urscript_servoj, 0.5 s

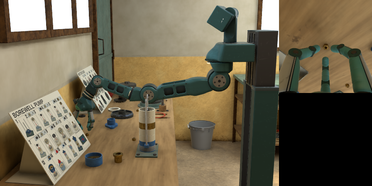R joints 3 72 38 14 -72 159, 741 -4 47, 0 0 -100, -95 -32 0, 31, tips 0 -24 153, 21 12 153, -20 12 153. Torso joints 439. Base. Camera 335 1666 565, 8 -98 -20, -100 -7 -2
servoj([0.0449, 1.2547, 0.6670, 0.2463, -1.2620, 2.7757])
rq_move(201)
set_thumb([0.000, -0.024, 0.153])
set_index([0.021, 0.012, 0.153])
set_middle([-0.020, 0.012, 0.153])
set_torso([0.439])
set_base([0.000, 0.000, 0.0000])

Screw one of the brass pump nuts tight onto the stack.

servoj([0.0463, 1.2115, 0.6416, 0.2486, -1.1963, 2.7640])
rq_move(200)
set_middle([-0.021, 0.012, 0.153])
set_base([0.000, 0.000, 0.0002])
